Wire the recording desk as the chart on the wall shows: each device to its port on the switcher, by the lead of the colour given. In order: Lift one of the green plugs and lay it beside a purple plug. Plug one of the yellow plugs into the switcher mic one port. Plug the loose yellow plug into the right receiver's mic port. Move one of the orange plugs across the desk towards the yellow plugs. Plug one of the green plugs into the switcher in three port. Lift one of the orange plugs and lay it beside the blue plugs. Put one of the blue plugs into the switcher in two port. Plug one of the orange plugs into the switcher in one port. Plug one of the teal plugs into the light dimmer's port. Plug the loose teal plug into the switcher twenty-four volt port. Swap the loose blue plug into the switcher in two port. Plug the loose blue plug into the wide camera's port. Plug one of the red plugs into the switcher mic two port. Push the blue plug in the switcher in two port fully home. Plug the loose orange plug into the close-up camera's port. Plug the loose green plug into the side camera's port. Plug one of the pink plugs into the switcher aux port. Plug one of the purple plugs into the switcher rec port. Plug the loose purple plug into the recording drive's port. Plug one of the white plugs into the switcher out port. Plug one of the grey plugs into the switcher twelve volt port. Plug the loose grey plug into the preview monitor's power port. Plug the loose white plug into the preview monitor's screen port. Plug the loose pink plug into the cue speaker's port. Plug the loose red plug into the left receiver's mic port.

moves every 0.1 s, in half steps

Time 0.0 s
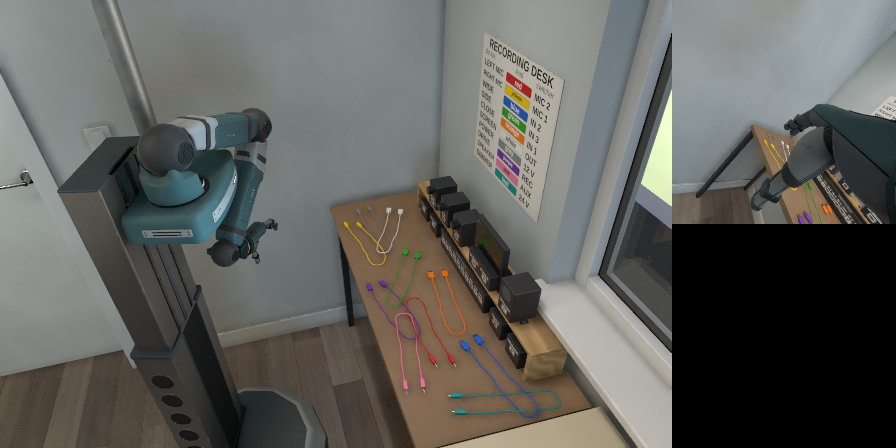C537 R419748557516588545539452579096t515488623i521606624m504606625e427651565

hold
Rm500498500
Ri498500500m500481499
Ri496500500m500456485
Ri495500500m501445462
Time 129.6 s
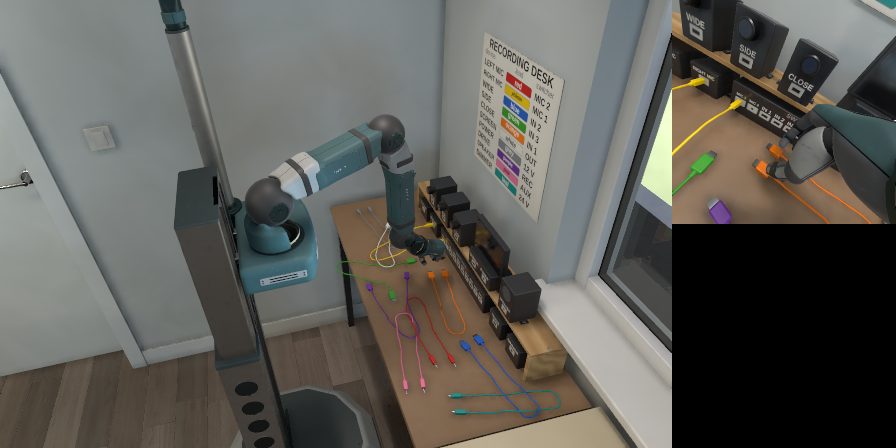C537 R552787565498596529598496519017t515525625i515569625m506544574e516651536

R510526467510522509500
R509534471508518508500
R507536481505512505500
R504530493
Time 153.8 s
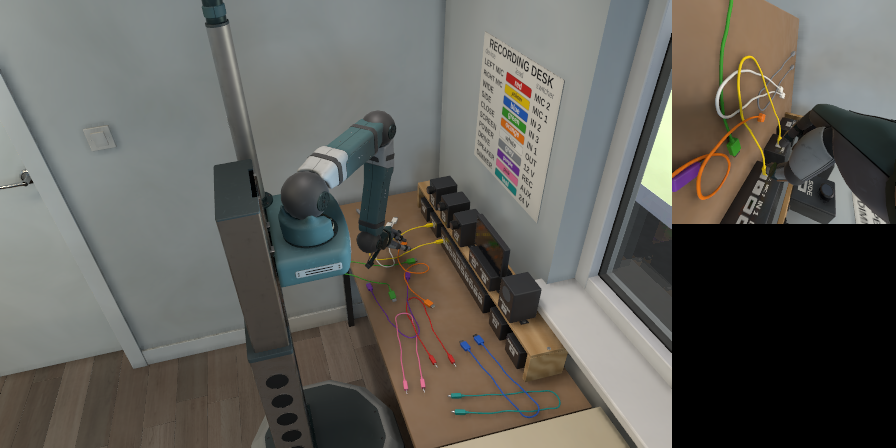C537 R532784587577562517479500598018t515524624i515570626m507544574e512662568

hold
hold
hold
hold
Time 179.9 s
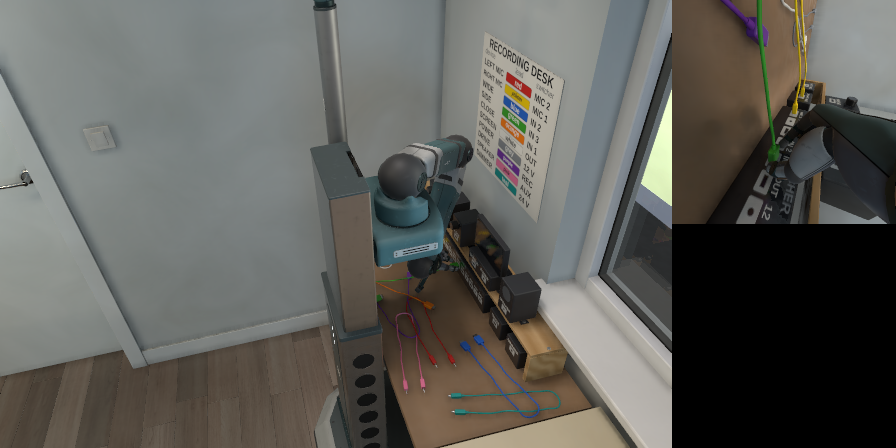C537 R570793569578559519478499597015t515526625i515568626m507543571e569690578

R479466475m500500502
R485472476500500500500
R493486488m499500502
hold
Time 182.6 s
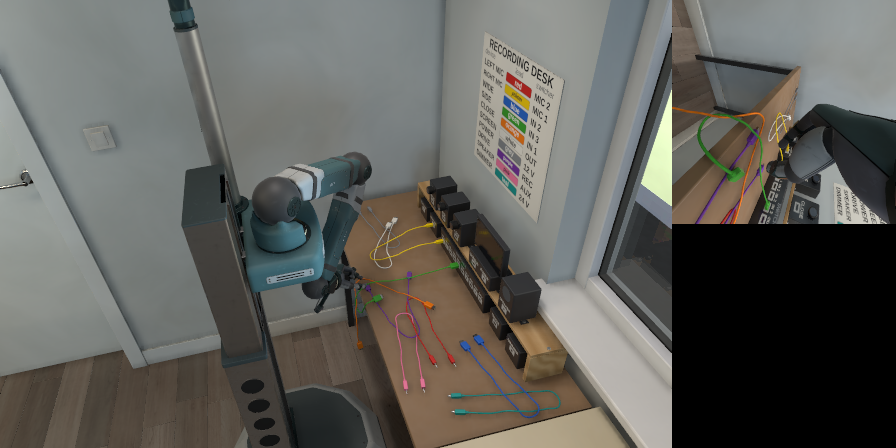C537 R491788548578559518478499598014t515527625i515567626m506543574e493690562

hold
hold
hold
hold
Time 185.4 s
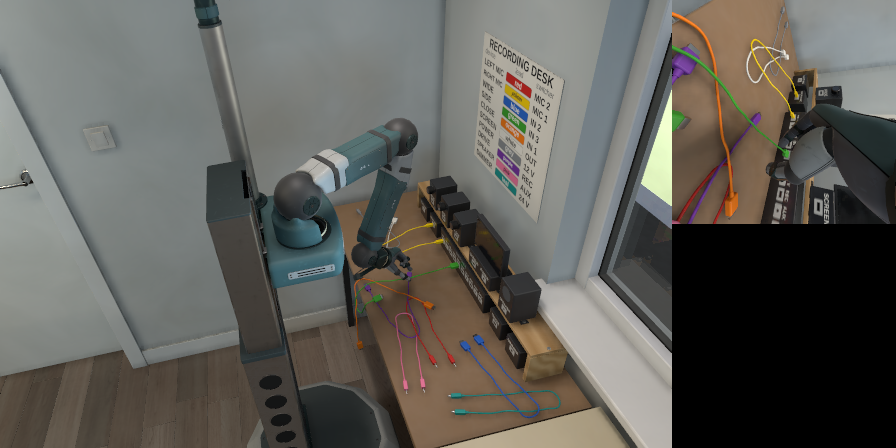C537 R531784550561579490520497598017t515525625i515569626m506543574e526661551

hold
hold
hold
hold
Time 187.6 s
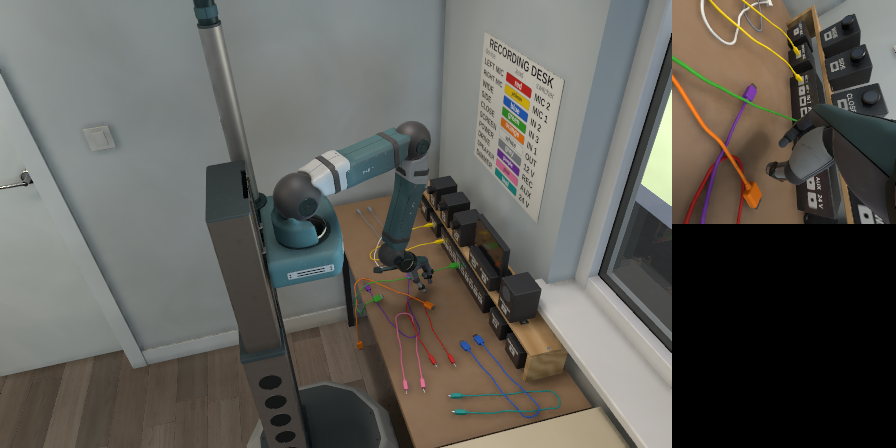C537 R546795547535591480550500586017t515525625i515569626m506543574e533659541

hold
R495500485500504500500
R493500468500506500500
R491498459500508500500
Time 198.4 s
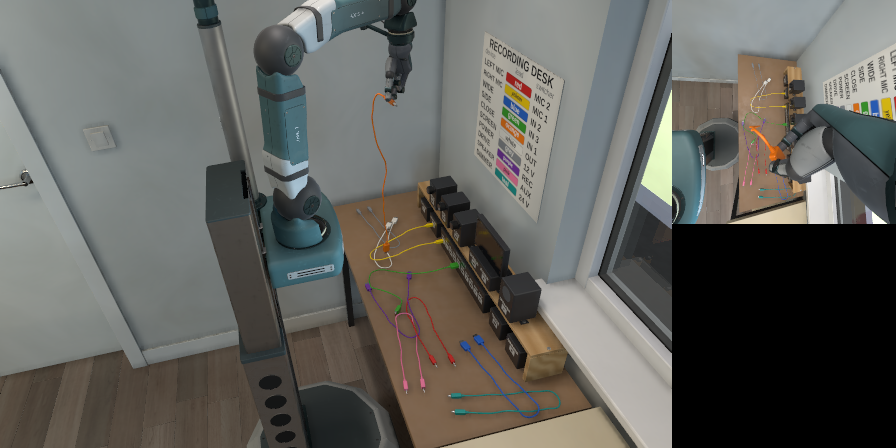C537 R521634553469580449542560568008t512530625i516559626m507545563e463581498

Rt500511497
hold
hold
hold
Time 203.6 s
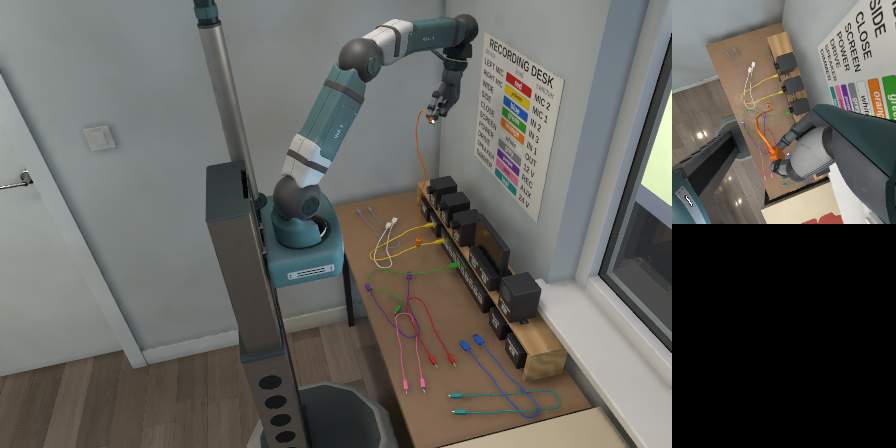C537 R551661576438560449546580538007t511531624i517559626m507545563e504602532

R527524518
R514512509t504517495i501483493
Rt504512497i501488496
R500500500500502500500t504510498i501490497
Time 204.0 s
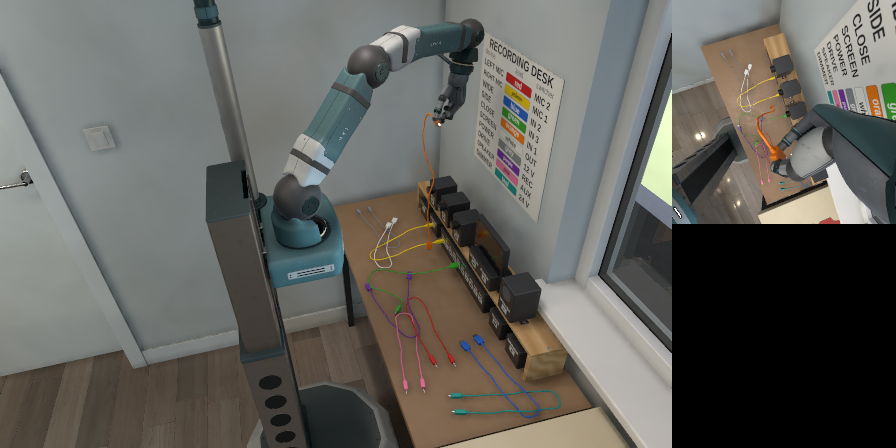C537 R555664578438560449546580538007t511531624i516560626m507545563e507606534

Ri502489497
R500500500
hold
hold
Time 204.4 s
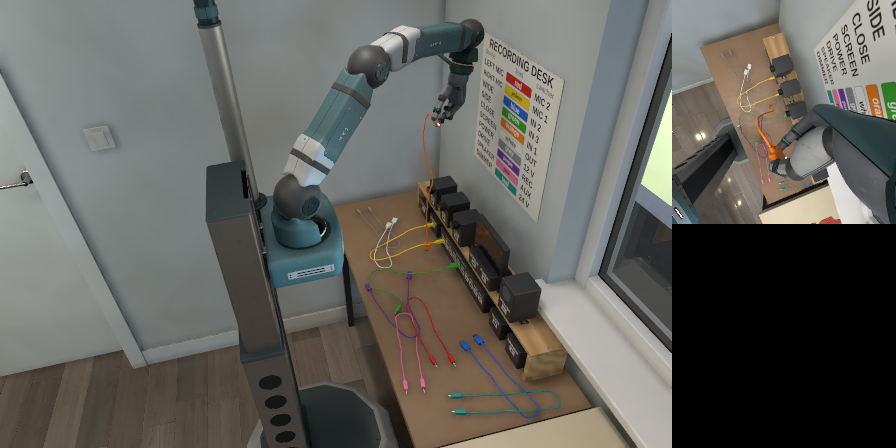C537 R555664578438560450547580538008t513530625i516560626m507545563e507606534

hold
R489518493
R480538489500498500500
R469548485
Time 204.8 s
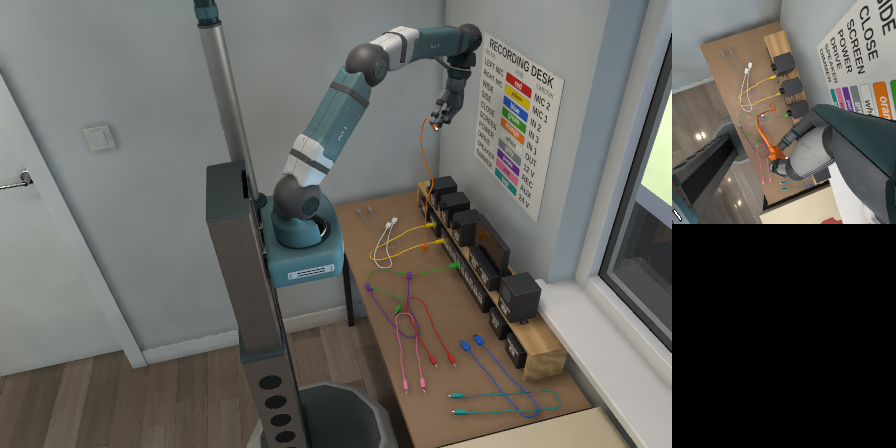C537 R553668577438560449546580538008t513530625i516560626m507545563e506605534

R463550481500498498500t501513497i502487496
R452548477500496498500t501515496i502485495
R440546474500494500500t501516495i502483494
R433542471500494500500t502518494i503482493
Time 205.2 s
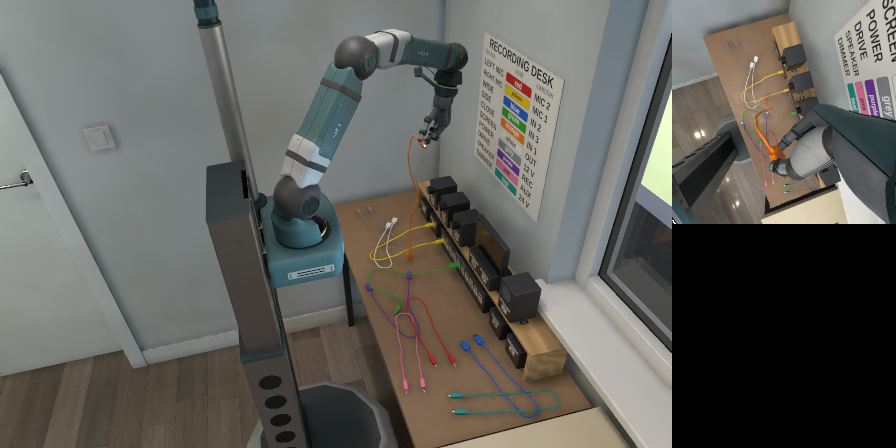C537 R543678573440560448545580539007t512530625i516560626m507545563e499599530

R429542470500494500500t502520493i503480492
R428546472500492500500i503479492
R426550475500490500500t504520494
R422556480500488500500
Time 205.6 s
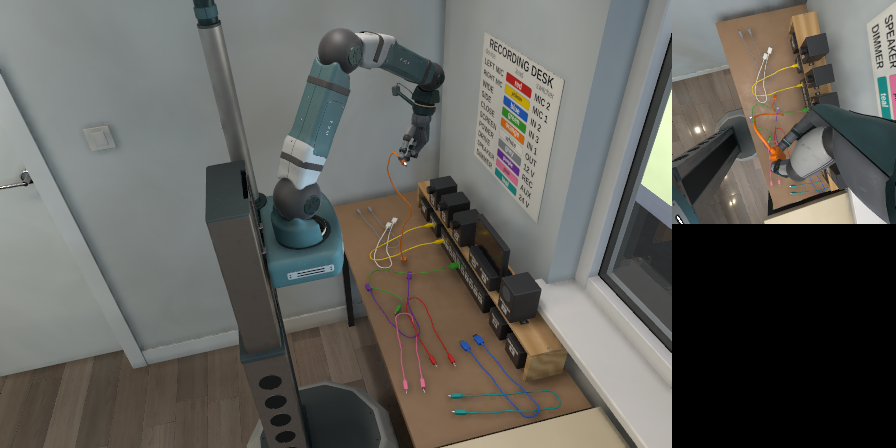C537 R528688567443560444543580542007t510531624i516559626m507545563e491593526

R424562483502488498500
R430568484505486497500
R438576484507482495500
R464582480514482491500
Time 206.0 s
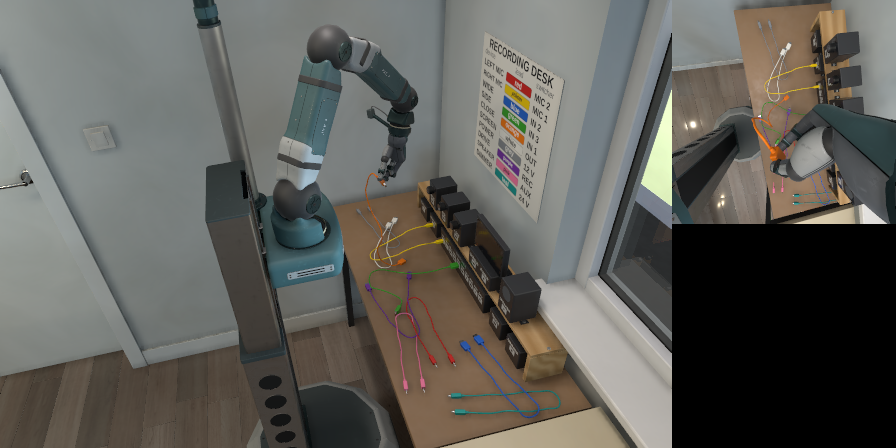C537 R512703563450562440539578549007t511530624i516559626m507545563e486591527

R491584475524484485500
R519576471529488480500
R533570473530490476500
R541566474528490474500
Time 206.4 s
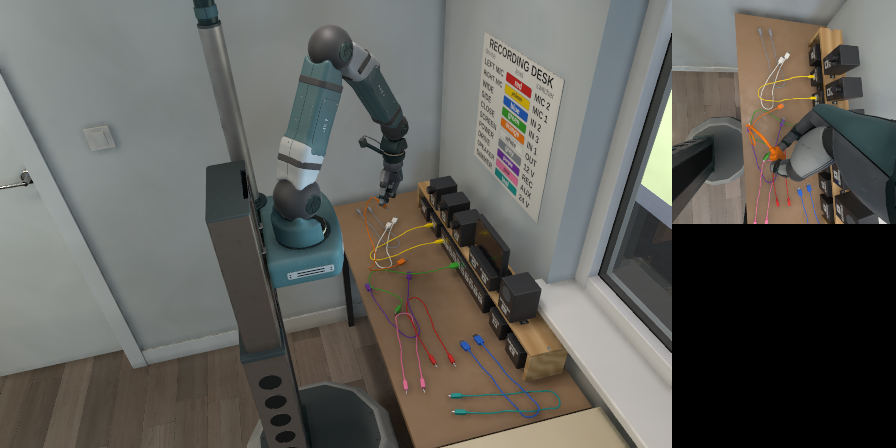C537 R514719559463576446542565563007t511530624i516559626m507545563e488591526

R544566477527490471500
R545566475525492471500
R545566473524492468500
R545566475522490466500
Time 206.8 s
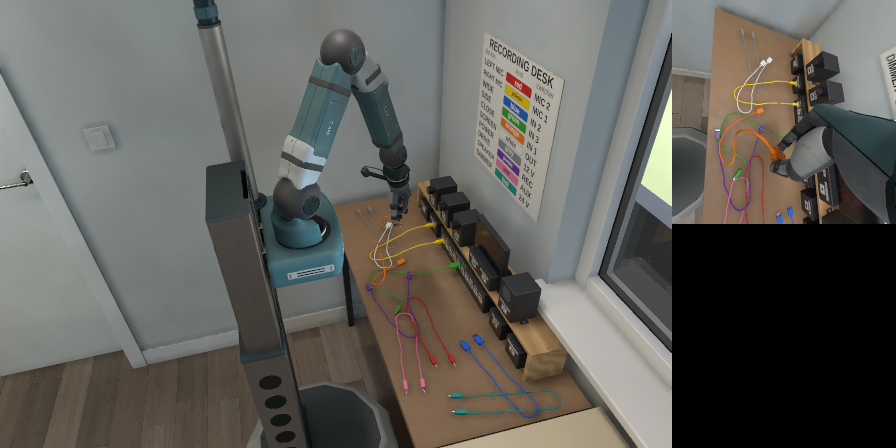C537 R524735554486591462549540578007t511530624i516559626m507545563e495594527

R545566475518490465500
R545566475516490465500
R545566473515492462500
R545568473513492462500
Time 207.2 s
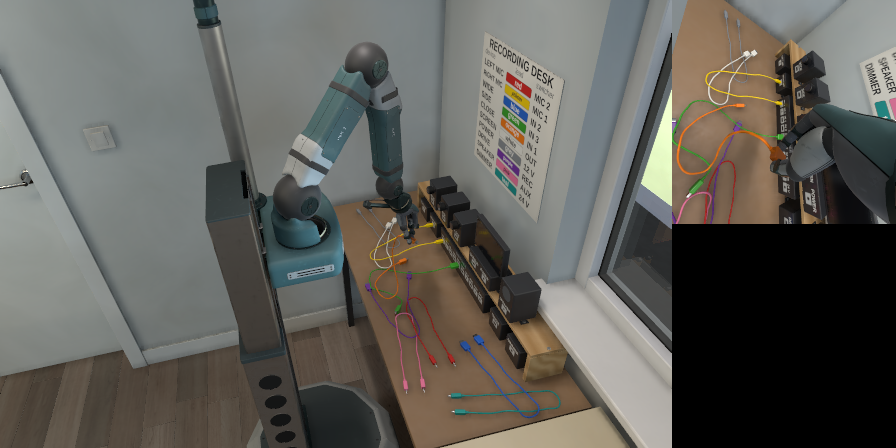C537 R533747551509596472550520584007t511530624i516559626m507545563e508605532

R543570473510494463500
R544576467508498465500
R542580460505502470500
R539578453503508478500
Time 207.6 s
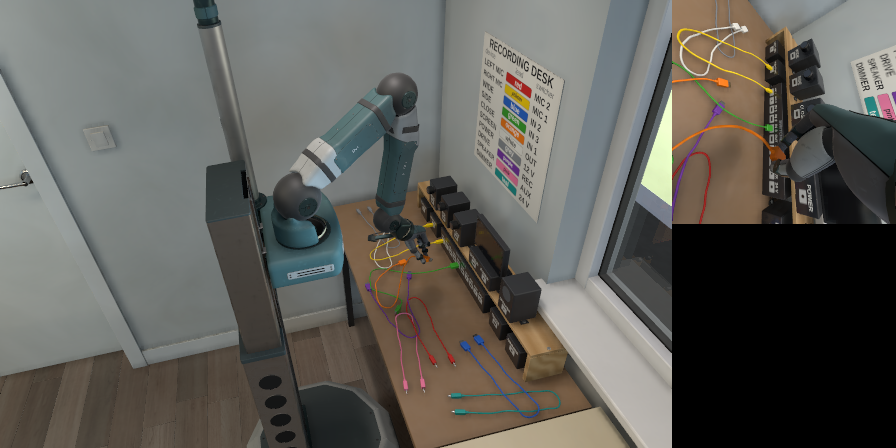C537 R544764544535591479551501586007t511530624i516559626m507545563e525627535

R536576451501512486500
R534574448499516494500
R532572448500518498500
R531570445500518500500
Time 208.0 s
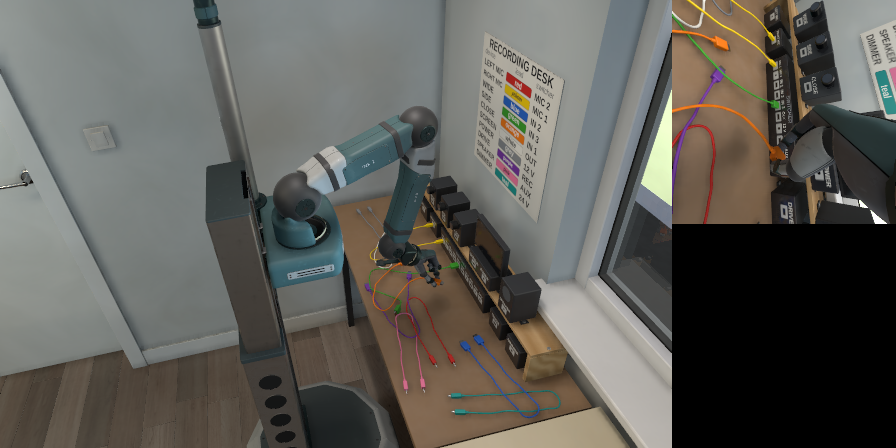C537 R551780533538589475560497580007t511530624i516559626m507545563e536646529

R529570445500518500500
R528568447500516500500
R528564447500516500500
R526554448500516500500
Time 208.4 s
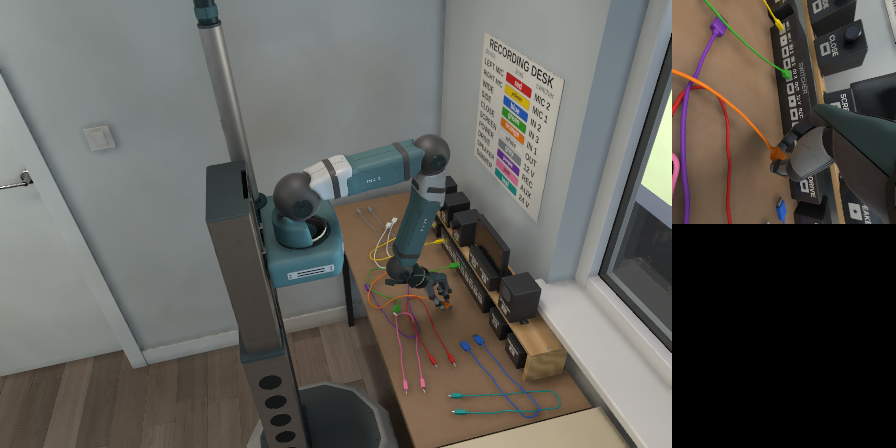C537 R556793524535589471568497573007t511530624i516559626m507545563e542661520

R525542452500514500500
R524530456500512500500
R521524460500512500500
R515518469500510500500t505518495i503483494
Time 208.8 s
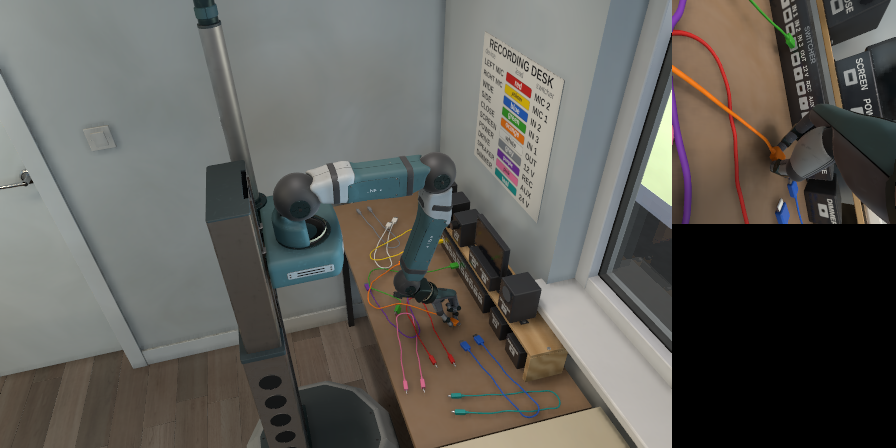C537 R562802513531589468576497565007t511530624i516559626m507545563e544667512

R509512477t504512497i502488496
Rt504511498i502490497
R501502496500500500500t503512497i502489496
Rt503514496i502487495
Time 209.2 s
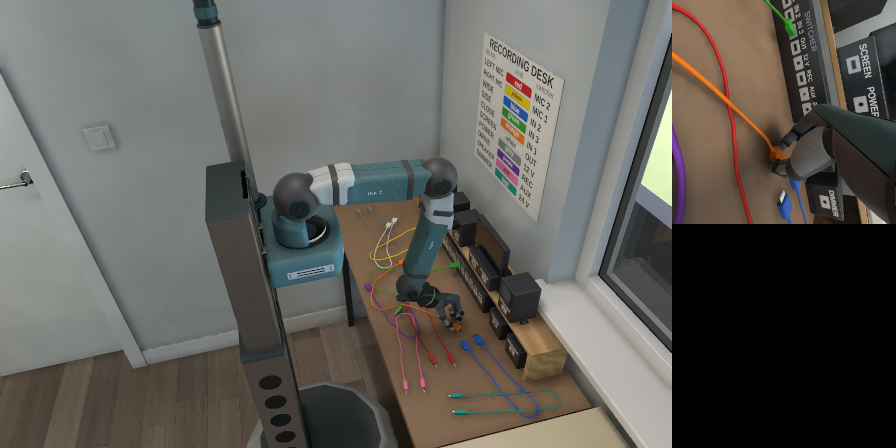C537 R563803510531589467578497563008t512529625i516559626m507545563e545669510

R500504498500500500500t503516495i502486495
Rt503518494i503484494
Rt503520494i503482494
Rt502516496i502486495
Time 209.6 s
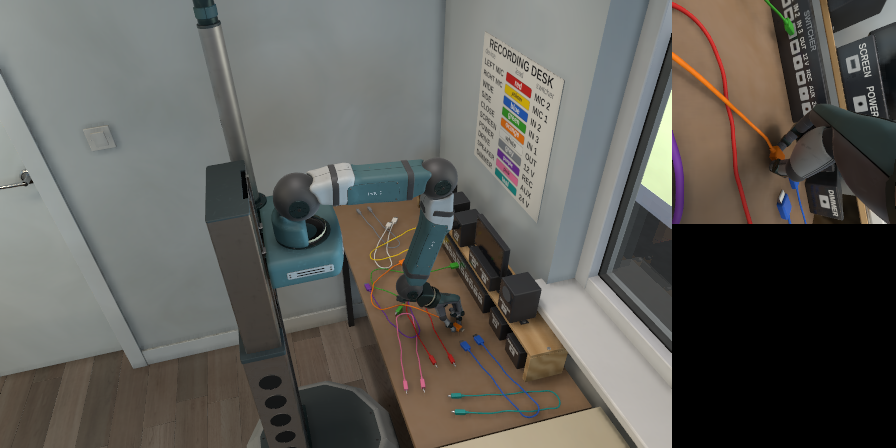C537 R563803510531589467578497563007t512530624i517559626m507545563e545669509

Rt501505499i500495499
Rt501499500i500501500
Rt501497500i500504500
Rt500496500i499506500
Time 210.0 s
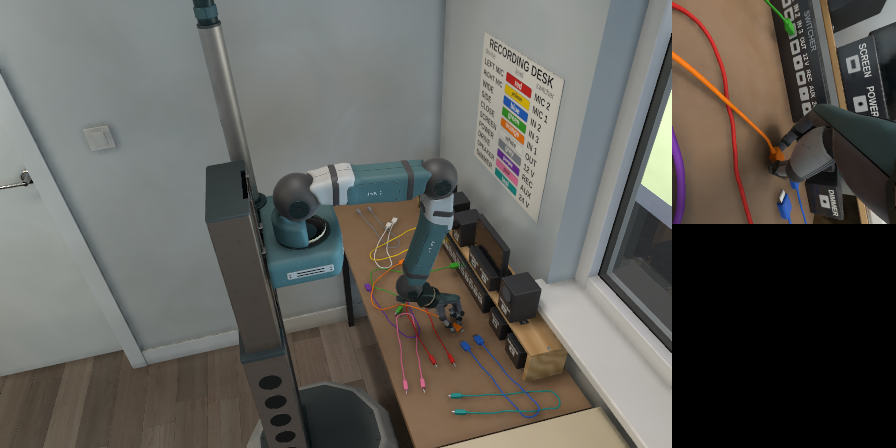C537 R563803510531589467578497563011t512527625i516559626m507545563e545669509

Rt502495500i499510500m500498504
Rt503496499i499511500m500499504
Rt504497500i499510500m500500505
R498498500t504496500i499508500m500500503
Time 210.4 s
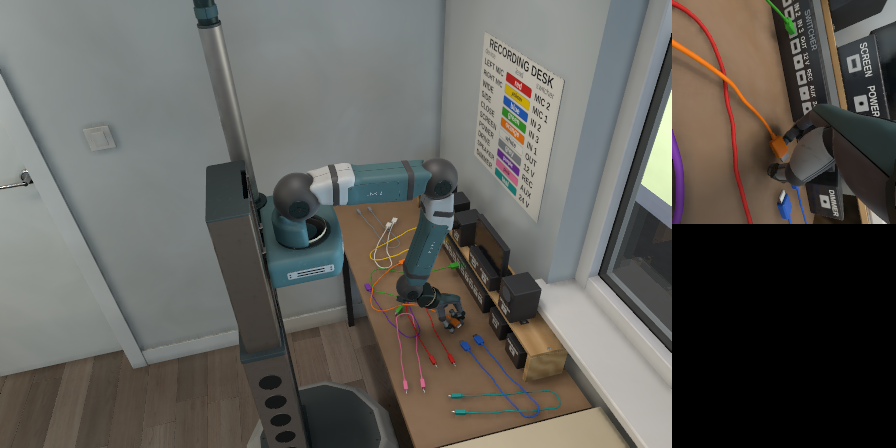C537 R563803510531589467578497563018t512524624i515570625m507544567e545669509

R498484500t505496500i500501500m500500506
R499470496500502500500i500497500
R503460486500504500500t500502500m500499505
R505458479500506500500m500500502
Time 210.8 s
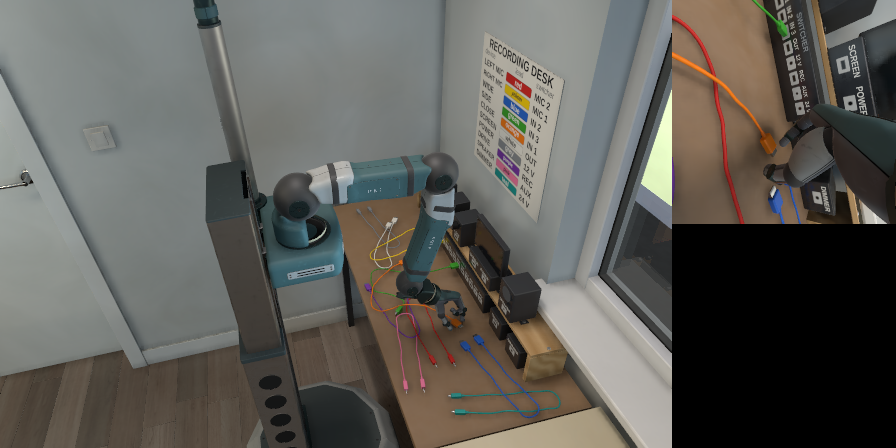C537 R563798509530589466579497562022t517521624i515570625m507544573e545664508

R504472482t498503500
R502490492500502500500t499502500m500500501
hold
hold
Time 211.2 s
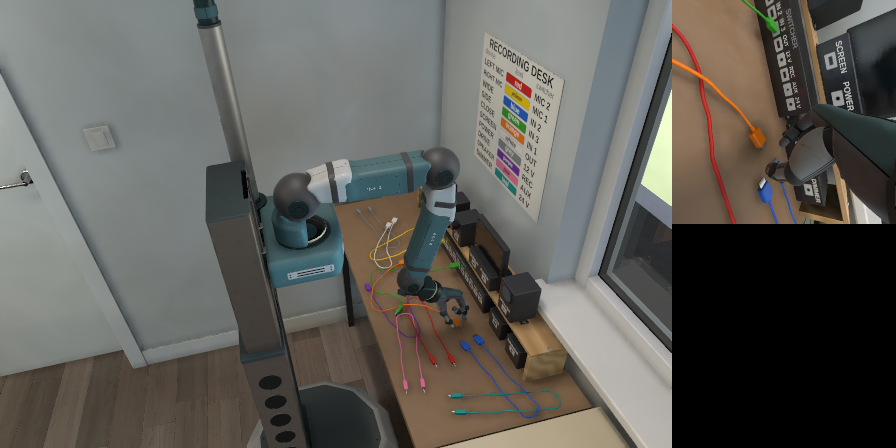C537 R564794506529589466580497560018t515524624i515570625m507543574e545660507

hold
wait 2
B497500500
B488500500
B480500500
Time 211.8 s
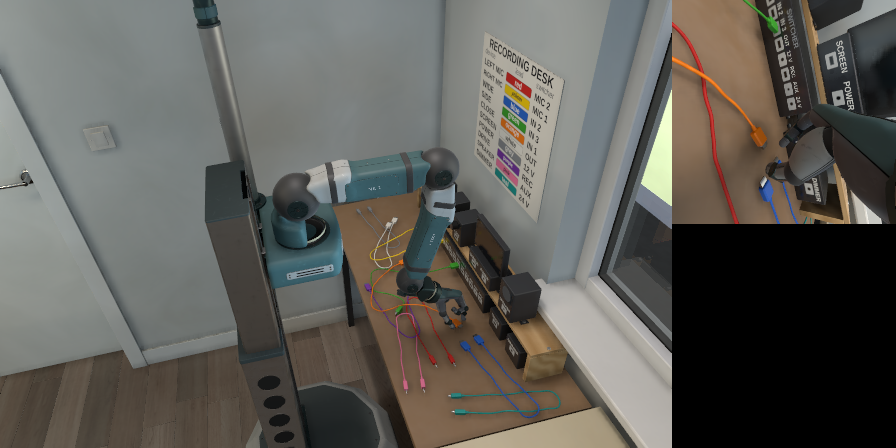C537 R562795506529589465580497560018t515524624i515570625m507543574e543660506

B482500500
hold
hold
hold
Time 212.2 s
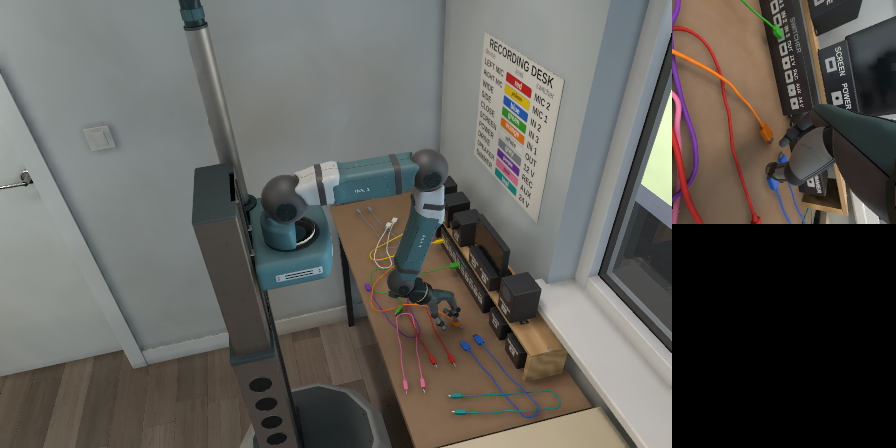C537 R558794505529589466580497560018t515524624i515570625m507543574e539660505

hold
hold
hold
hold
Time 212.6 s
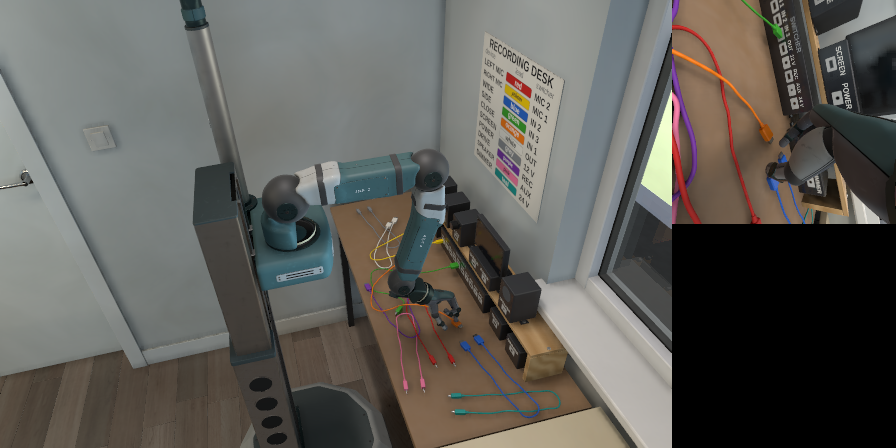C537 R558794505529589466580497560018t515524624i515570625m507543574e539660505

hold
hold
R512496519505502505500
R525494536511504513500
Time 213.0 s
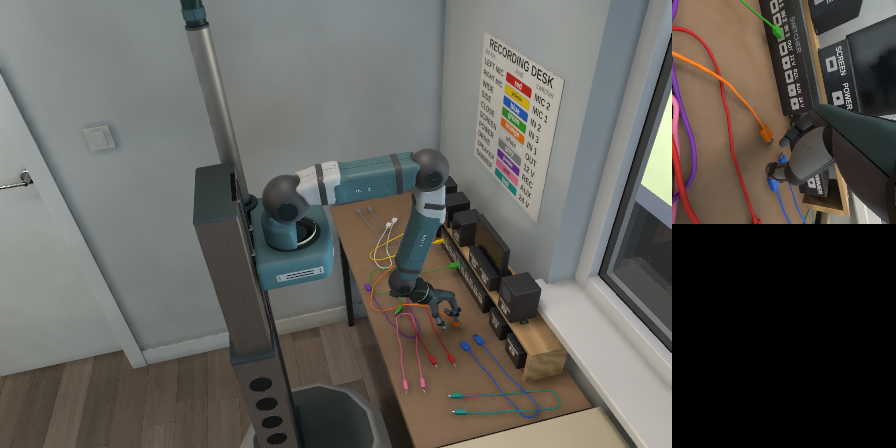C537 R558794506528590467580497560018t515524624i515570625m507543574e538659506

R526494541511506515500
R521496533510504510500
R512496521505502505500
R504498509
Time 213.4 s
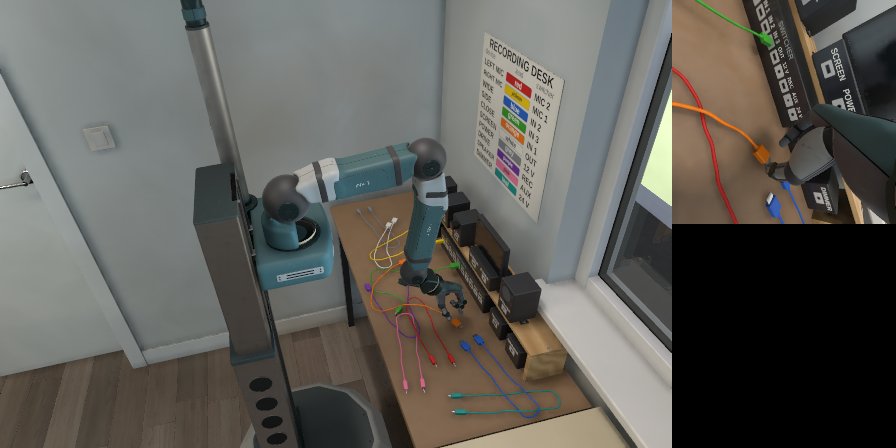C537 R562793513520594472582500557018t515524624i515570625m507543574e537655510

hold
hold
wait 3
R504518501t500501500i501498500
R506536501t500507499i501492499m500500498
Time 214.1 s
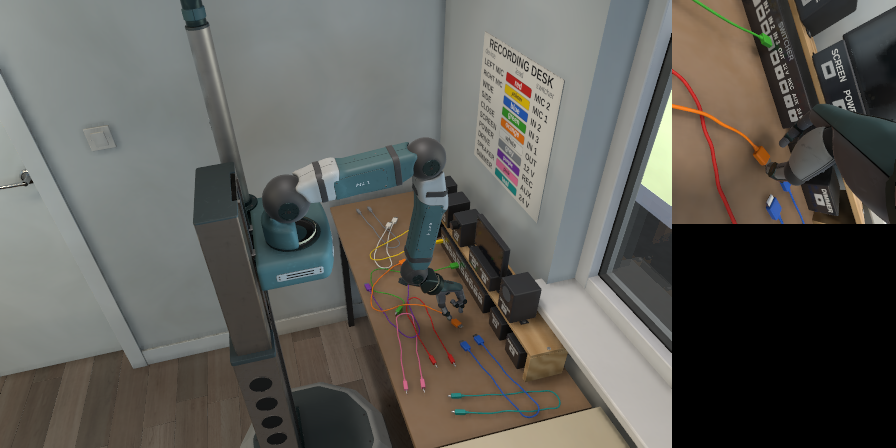C537 R563795514520594472582500557017t515524624i515569625m507543574e537656510

R504540501t500502500i500497500m499500500
R502530500t501509498i501491498m500500498
R502524500t500498501i500503501m500500501
R500520500i499503501
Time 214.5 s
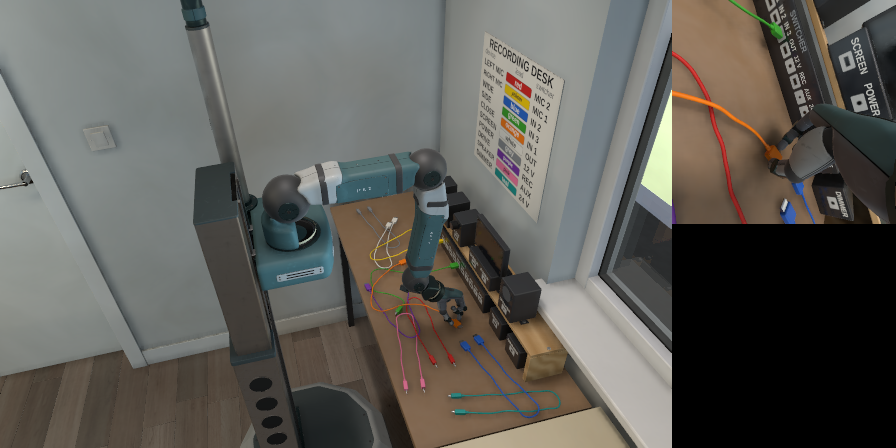C537 R563802514520594472582500557008t516530623i516563625m506543573e538663510

Ri499505501
hold
R500502500
Rt500506500i500495500
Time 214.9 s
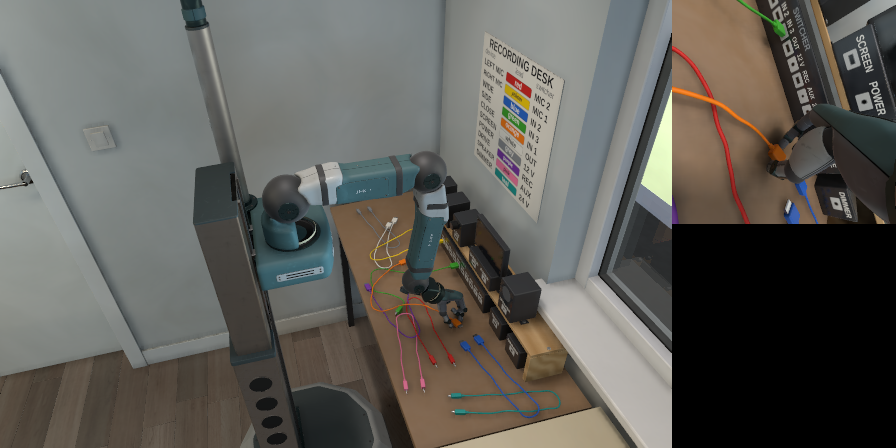C537 R563803514520594472582500557013t515527624i515567626m507543574e538664510

hold
Ri500494500
Rt500506500i500494500
Rt501505498i501494498
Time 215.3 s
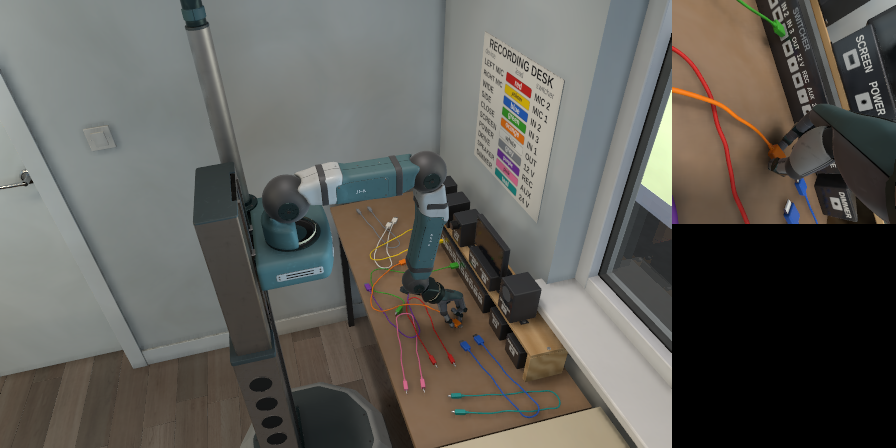C537 R564803514520594472582500557007t514531625i515563626m507543574e538664510

Rt502512496i502488496m500500497
Rt502518493i503482493
Rt502519494m500500497
Ri503482493m500500497
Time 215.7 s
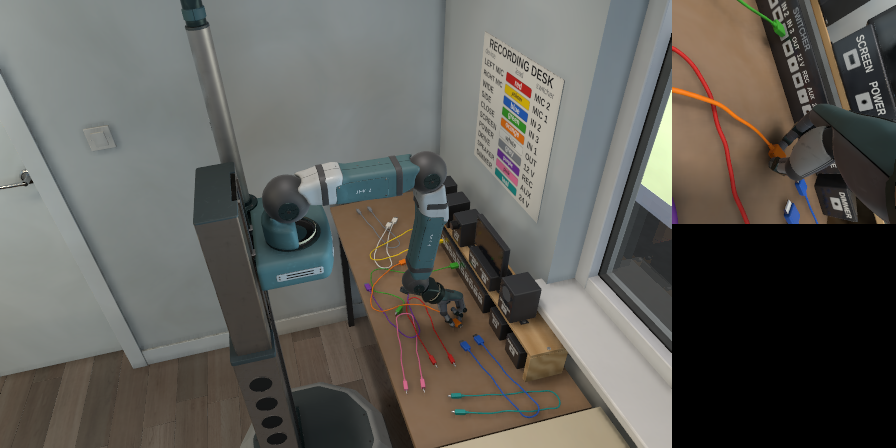C537 R564803514520594472582500557005t515532624i515562625m507544571e538664510

Rm500500497
Rm500500497
hold
Rm500500497
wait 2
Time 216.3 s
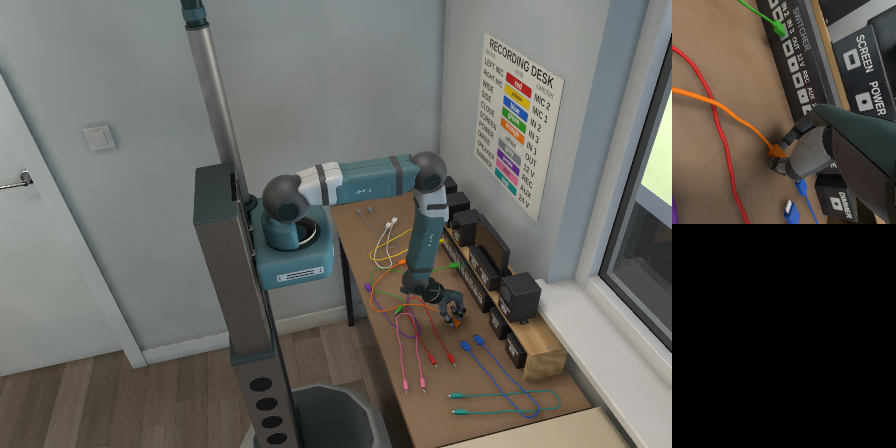C537 R564803514520594472582500557006t515532624i515561625m507544566e538664510

R492478500500500502500m500500497
R481456502499500506500
R465442509497496512500t502513496i502488496
R451438516496494520500t502515495i502486495m500501498
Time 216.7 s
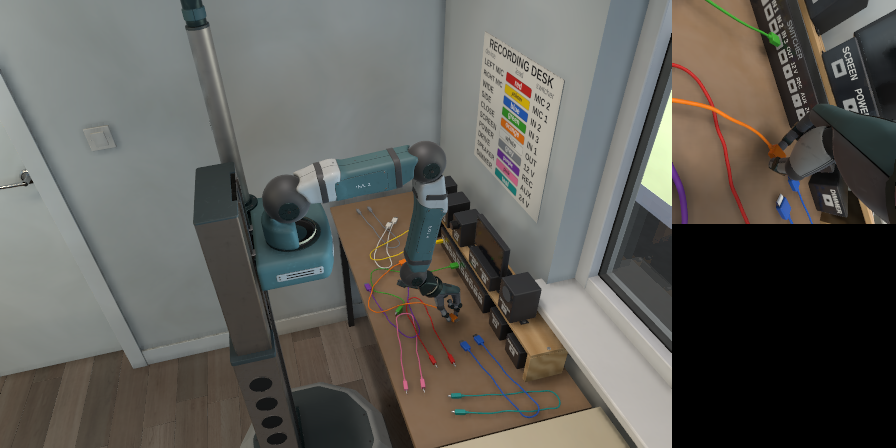C537 R559795514516594471581504558006t515532624i515561625m507544564e537656511

R444438520495492523500t502517495i502484495
R442438522494490525500t502518494i503482494
R440438521494490525500
R440438521492490525500
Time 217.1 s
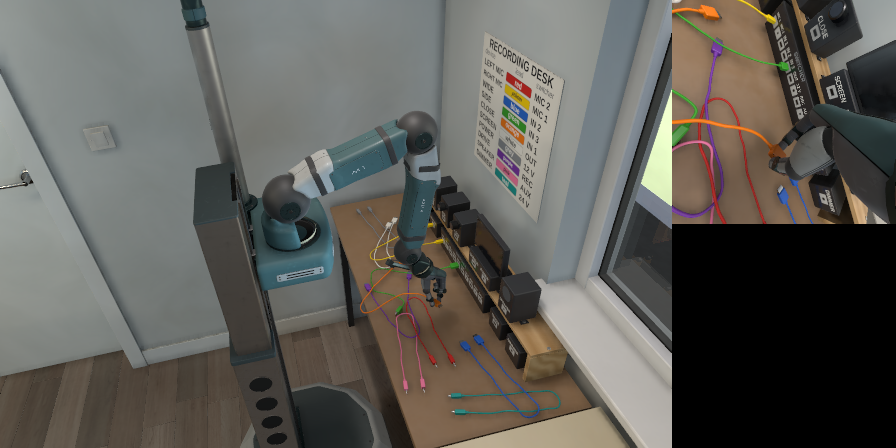C537 R547782519502595468575519563006t515532624i515562625m507545562e532638516

R439438523492488525500
R439438523492488525500
R439438523492488525500
R441436524490486526500
